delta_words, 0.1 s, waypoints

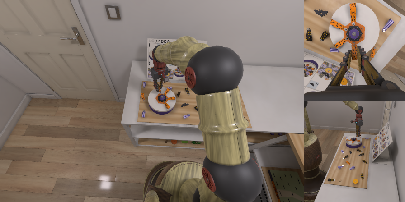R 47 722 529, 1 100 0, -90 1 -44, 17. Base. Camera 848, 0 86 50, 100 0 0

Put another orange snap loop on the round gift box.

R left 4 down 22 away 2 tipleft 1 close 6 B500500500
